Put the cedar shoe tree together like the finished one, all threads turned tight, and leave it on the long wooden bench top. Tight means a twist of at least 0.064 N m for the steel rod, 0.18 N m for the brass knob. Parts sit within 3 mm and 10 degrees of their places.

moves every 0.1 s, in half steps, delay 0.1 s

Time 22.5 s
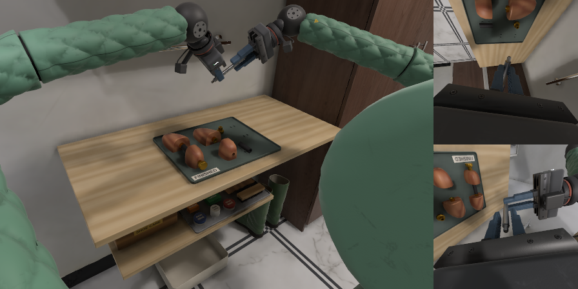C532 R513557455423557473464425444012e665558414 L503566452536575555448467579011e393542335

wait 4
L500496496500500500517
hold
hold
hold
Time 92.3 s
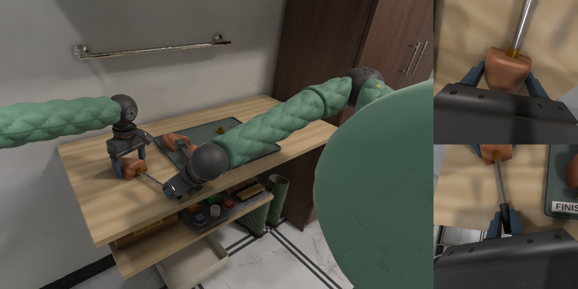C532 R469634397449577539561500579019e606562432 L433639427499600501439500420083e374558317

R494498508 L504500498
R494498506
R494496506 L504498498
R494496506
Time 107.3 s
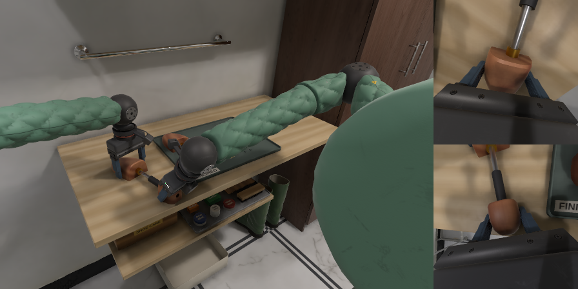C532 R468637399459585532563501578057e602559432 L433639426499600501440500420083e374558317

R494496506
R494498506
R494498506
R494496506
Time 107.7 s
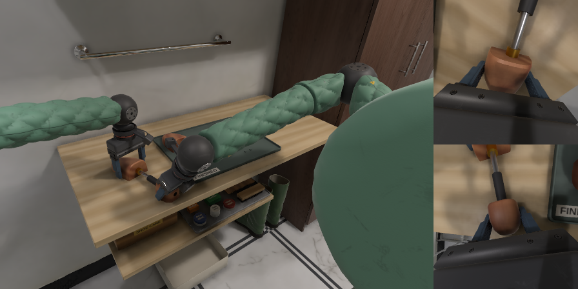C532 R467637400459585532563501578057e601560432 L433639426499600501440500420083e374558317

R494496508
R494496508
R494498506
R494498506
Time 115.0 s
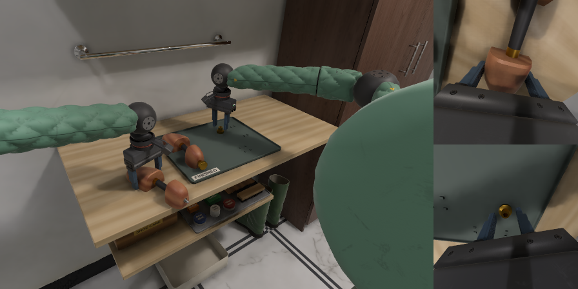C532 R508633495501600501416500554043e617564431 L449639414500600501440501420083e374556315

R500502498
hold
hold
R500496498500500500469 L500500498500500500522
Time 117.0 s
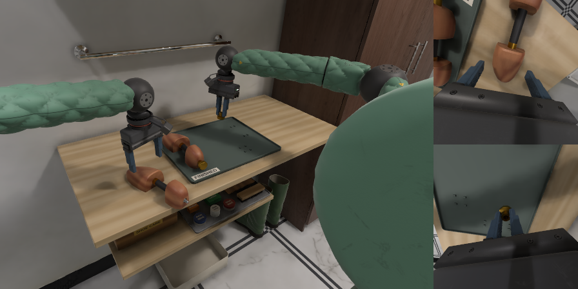C532 R508615490492599490416499554017e621560430 L451620415502600505439506421078e374549311

R497442426447496539500e530548500 L568430521544504469500
R497444424445496541500e530554500 L576432523551506465500
R497440424445496541500e524556502 L578432523555506463500
R501440426447496543500 L578430521557506463500
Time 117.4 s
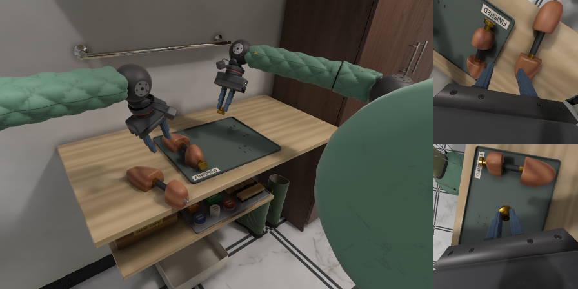C532 R507603476469585457415495552017e630567429 L463606419522592533441539429050e370550304

R499436426447496543500 L578430521557504463500
R501436428447496543500 L580428521559504463500
R501438430447498541500 L576428519557504463500
R503438434447498541500e526570492 L572428517555504465500e496542512
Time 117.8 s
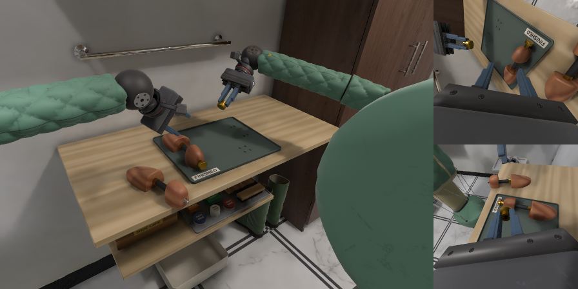C532 R507591461450552431416489553017e639579428 L479592424543564563454576454050e366558300

R505440438451498539500e522566492 L568432515552504467500e501588534
R505442442455498537500e516566492 L570438517548504471500
R503450450461500533500e510560494 L562450523542502473500
R501466466472500524500e504542496 L552464527530502480500
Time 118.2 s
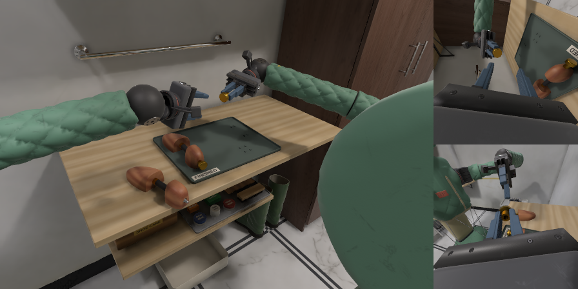C532 R509579449442512419419485556017e646591426 L493578428555527579472595486050e366573305

R500478476482500514500 L540480527518502488500
R500484486490500508500 L528486520510500494500
R500494492 L514496512
L506498506
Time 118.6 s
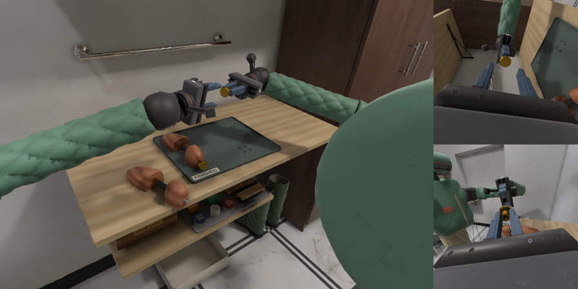C532 R509574444442492419421484559017e649597425 L502573434558510581481598501050e370589316

hold
hold
hold
hold
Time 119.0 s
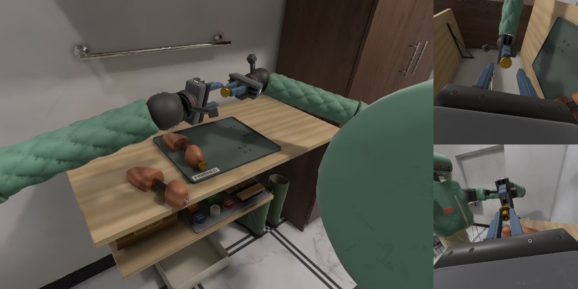C532 R509574444442492419421484559017e649597425 L503573435558510581481598502050e371591317

hold
hold
R498496496
R496496496
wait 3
L502498500
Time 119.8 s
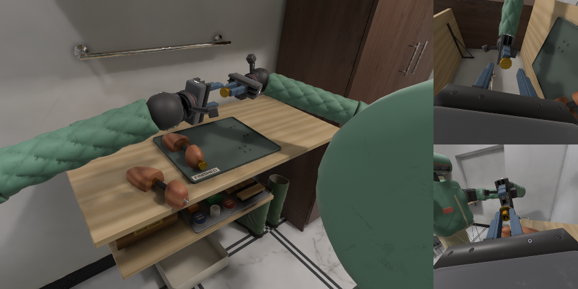C532 R509574444442492419421484559017e649597425 L503573435558510581481598502050e371591317

L506498506
L514500516
L520500524
L522500528e520496532
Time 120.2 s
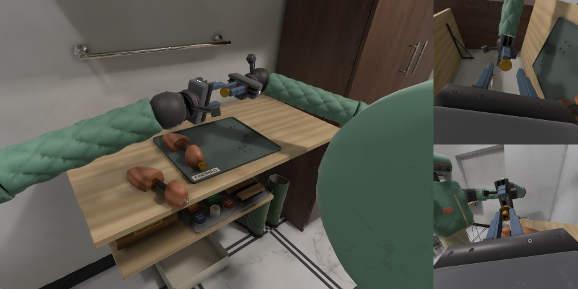C532 R509574444442492419421484559017e649597425 L505574438558510581481598502050e372591320

L520500528500502500500e520492530
L516498520
L510498512
hold
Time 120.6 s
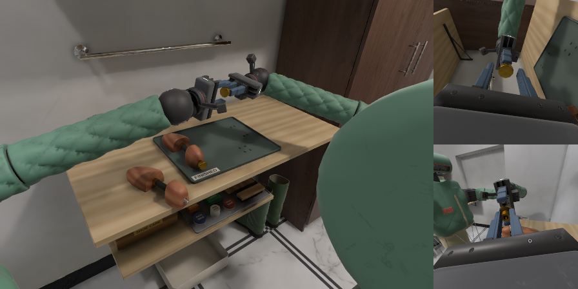C532 R509574444442492419421484559017e649597425 L508574443559510580481598502050e376590325

hold
L498498496500500502474
hold
hold
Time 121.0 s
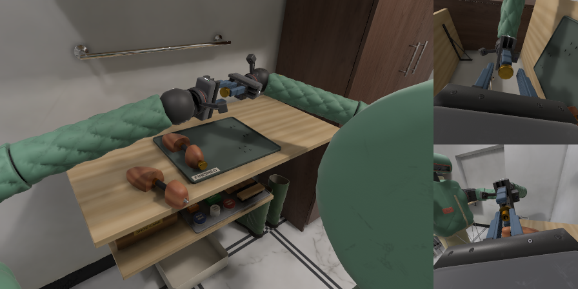C532 R509574444442492419421484559017e649597425 L509574444558510580481598501049e377590326

hold
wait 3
L498496498500500500504
hold
hold
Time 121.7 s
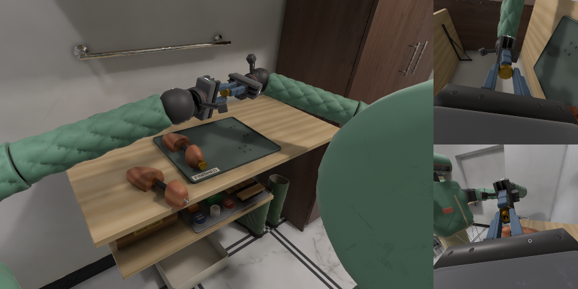C532 R509574444441492419421484559017e649597425 L509574444559511580481598501031e377589326

hold
hold
R500498496500500500515
hold
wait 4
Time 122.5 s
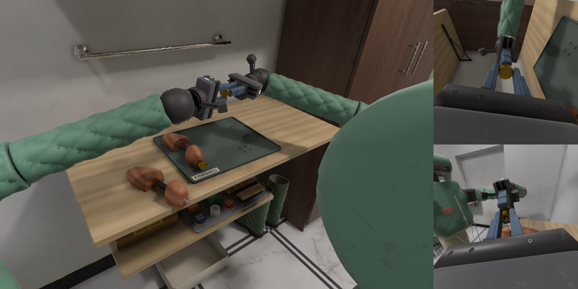C532 R509574444441492419421484559017e649597425 L509574444559511580480598501031e377589326

hold
hold
R502498502 L498498492500498498500
R508498510502500500500 L492498482502496498500
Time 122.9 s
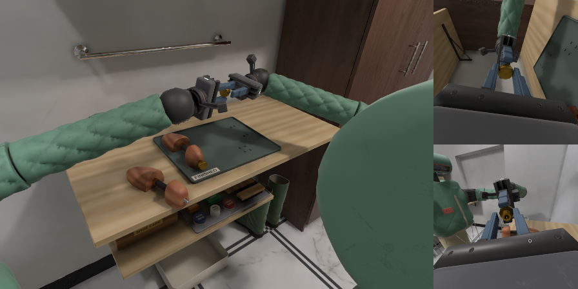C532 R509574444441492419421484559032e649597425 L509574444558511580480598501031e377589326

R506504514510500500540 L486506468506492496500e494546486
R498514510520500500540 L483516452510484492500e498590482
R484522502530500500540 L485524444516476488500e506636482
R470526490536498503538 L489530448518472486500e522660488
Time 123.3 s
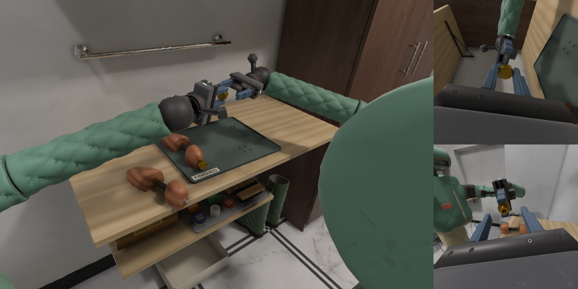C532 R510576447441497419421480558073e648596425 L506576438553506584483598503031e375598323

R462526481540496503500 L493528454520470484500e538656495
R458528477542496503500 L495530454520470484500
R452530471546496503500 L495534450524468482500
R445536465550492501500 L495538446526464482500e574670481
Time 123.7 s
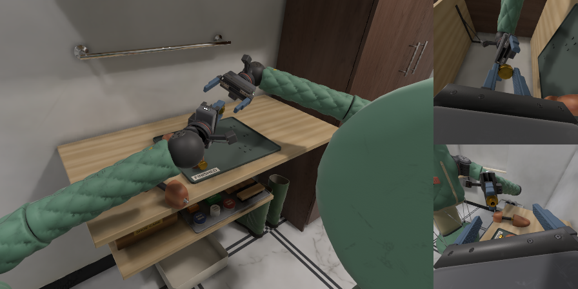C532 R503582444443518420420464549110e643593427 L504583429535491593491599513031e381628321

R439540461554488501500 L495544442526460480500e586670475
R435540461558486501500 L495546436528458478500e596666467
R435542461558482499500 L495548434530458478500e603658458
R431544457562476497500 L495554426532456478500e613656446
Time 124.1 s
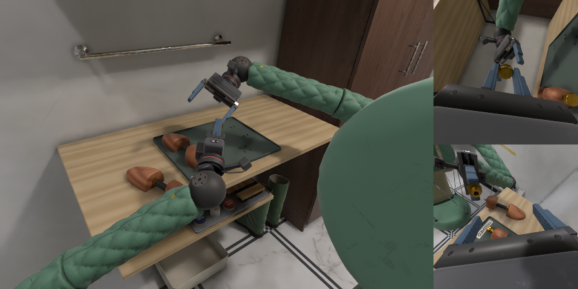C532 R491591437448545427418448526110e635588430 L503591417508471595498595530031e397660316

R427546457564472495500 L493556422534454477500e617640440
R421550455568468493500e402448515 L495566414532450472500e623630436
R419548455568462491500e390444512 L495570410526450470500e621610440
R417550455568458487500e378442506 L497576408513454466500e623598438
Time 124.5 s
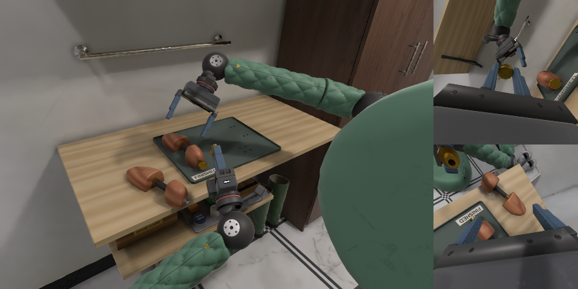C532 R476601429462575446416447485110e619578433 L502603402472452583500587550031e420689305

R417548455564456483500e368444500 L497580414493460460500e627588436
R421548455558456479500 L497584420479466454500e635578434
R427548459552456477500 L495586428471470450500e637568434
R438548467542462477500 L493578442471474454500e633558436
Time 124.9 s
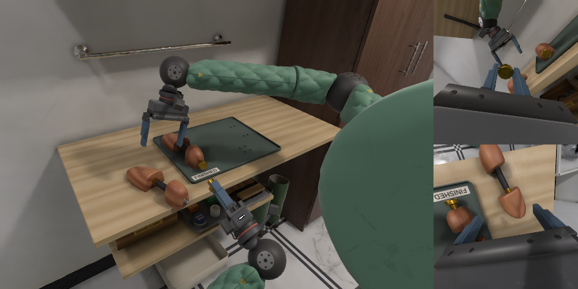C532 R459611420484596477424473441110e594565433 L501619384438465570509586550031e446708292

R454544475532472482500 L491562462475480462500e629546434
R474540484520484488500 L490544480480486474500e613534442
R490528492 L494522494488492484500e579520457
R498516498502498498500 L498508500e544510477
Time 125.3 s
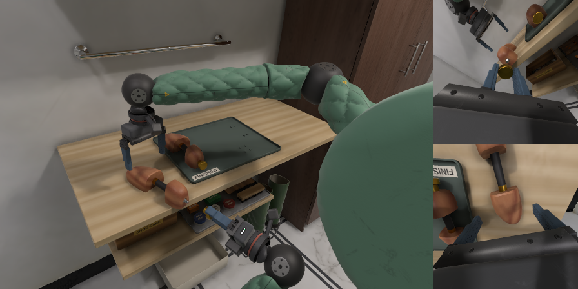C532 R450621414500600499437499422110e575560430 L499633376423497563527589537031e471718279

hold
hold
hold
hold
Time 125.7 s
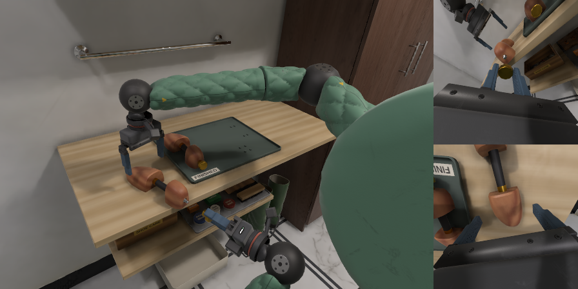C532 R449623414501600500438501422110e573561430 L498634376422500562529589536031e477719275

L500498498
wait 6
R502498498
hold
hold
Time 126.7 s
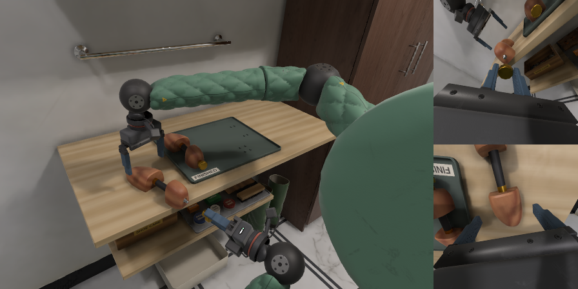C532 R449623414500600500438500422110e574561430 L498634376422500562529589536031e477719275

hold
R498502498 L498496500
R498508498 L494496502
R498516498 L488496506
R500524498500500502500 L482496510
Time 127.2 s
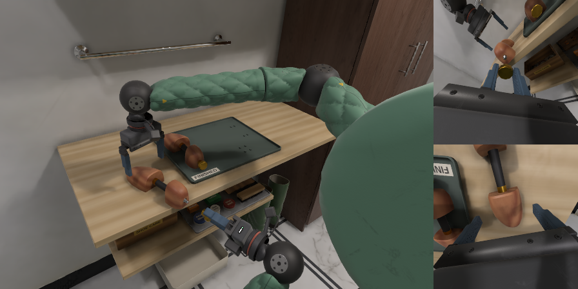C532 R449625415500600500438500422110e573561430 L497634376422500562529589536031e477719275

R500532498 L480496512
R500536498 L478496512
R498536498 L482496510
R498532498500502500500 L488496506
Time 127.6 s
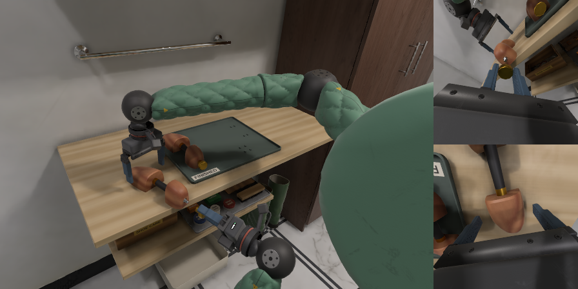C532 R449632414500600500438500422110e574565430 L493634379422500562529589536031e475719276

R500528498 L494498502
R500522498 L498498500
R500514498
R500506498
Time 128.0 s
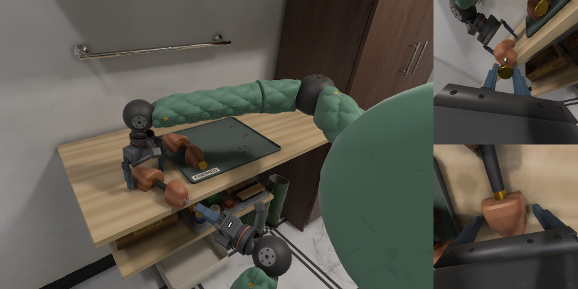C532 R449638415500600500437500422110e573569431 L492634380422500562529589536031e474718276

R500502498
hold
R500498498500500500460
R500496498500500500460
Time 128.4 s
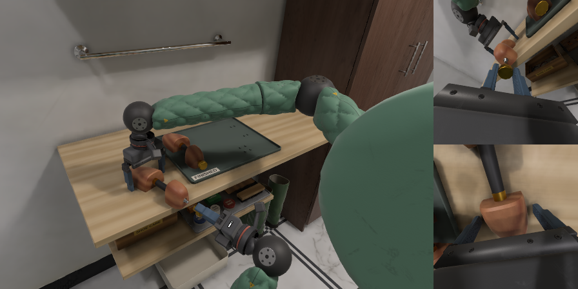C532 R449639415500600500437500422110e573570431 L492634380422500562529589536031e474718276

R500496498500500500460
R500496498500500500460
R500498498500500500490
R500498498500500500490
R500498498500500500490
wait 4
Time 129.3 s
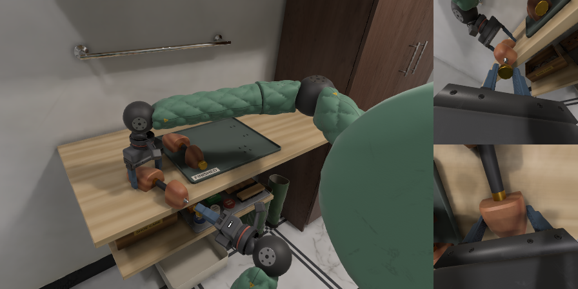C532 R449639415500600500437500422083e573570431 L492634380422500562529589536031e474718276

L498496500500502500500
L496496502
L496498502e486496506
L494498502
L494498504
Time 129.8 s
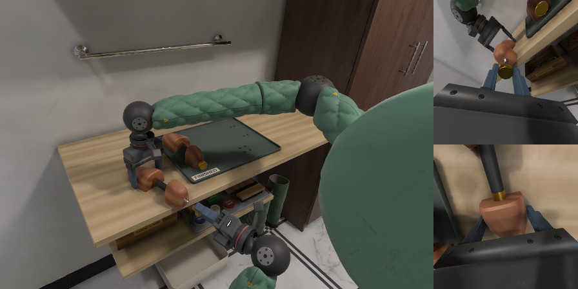C532 R449639415500600500437500422083e573570431 L491634380422500563529589535031e473718277

L494496504
L496496504502502500500
L494496502
L494498502
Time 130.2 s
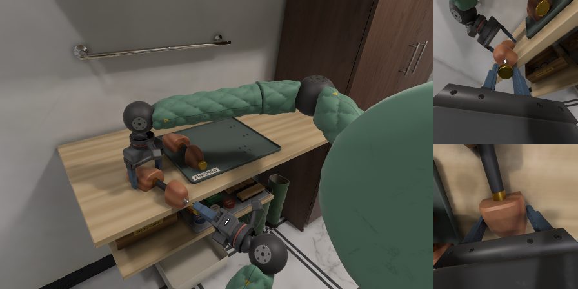C532 R449639415500600500437500422083e573569431 L490634382423500563529589536031e471718277

L494498504
L494498504
L494496504500502502500
L494496502
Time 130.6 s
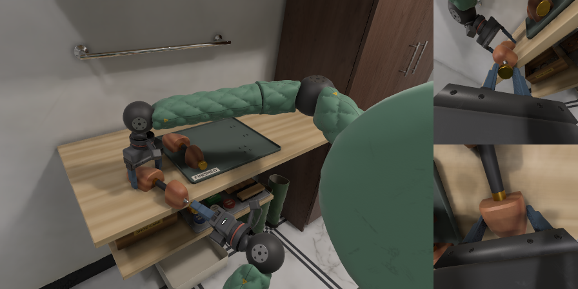C532 R449639415500600500437500422083e573569431 L489634383423500564529589536031e470718277

L494496502
L494496504
L496496504
L496498504
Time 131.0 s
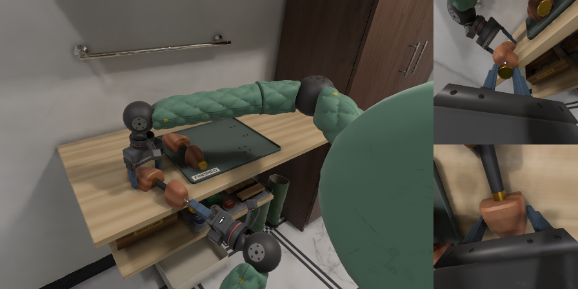C532 R449639414500600500437500422083e573569431 L487634384423499564529589535031e469718277

L494498504
L494498504
L494496504
L494496502
